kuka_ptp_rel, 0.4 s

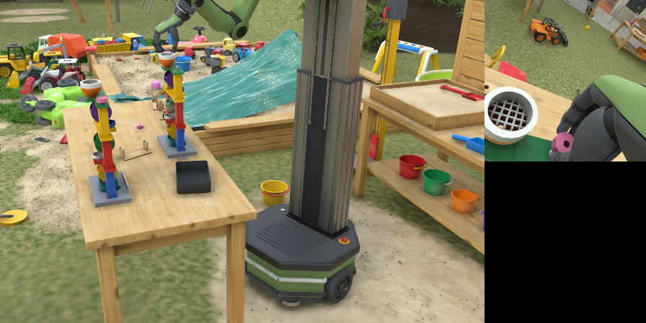R joints 6 24 121 -99 43, 465 -315 353, 0 0 -100, 77 -64 0, 21, tips 16 27 124, 21 63 125, 4 64 125, -12 60 122. Torso joints 895. Base. Camera 1551 1248 776, -62 -66 -42, -73 68 1

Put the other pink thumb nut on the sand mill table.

PTP_REL {A1 0.64, A2 0.29, A3 -0.24, A4 -0.22, A5 0.22}
GRIP(6.4)
SET_index({index_x 0.3, index_y -1.7, index_z -0.5})
